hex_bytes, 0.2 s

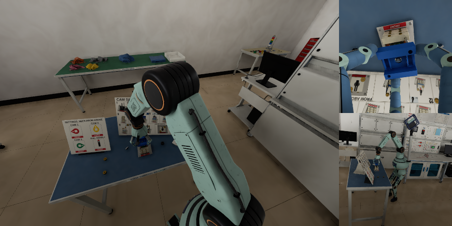R -173 623 412, 0 100 0, -91 0 42, 65, tips 0 -40 147, 35 21 147, -35 20 147. Base. Camera 748, 0 68 74, 100 0 0

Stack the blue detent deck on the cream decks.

7FB7FE839800800800A4C800800800800800800800800800800800800
